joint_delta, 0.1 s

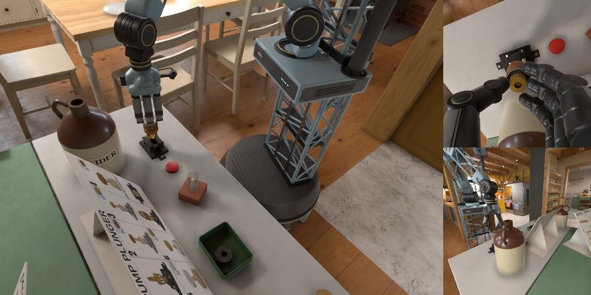R joints 24 39 42 113 -38 43 -44, 650 99 164, 0 0 -100, 6 100 0, 26, tips 0 -24 175, 30 17 176, 0 25 179, -30 15 176. Torso joints 487. Camera 710 849 767, -29 -63 -72, -94 34 7

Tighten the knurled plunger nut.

R463481450501547481708485t500508497i500500500m500487497r500500500
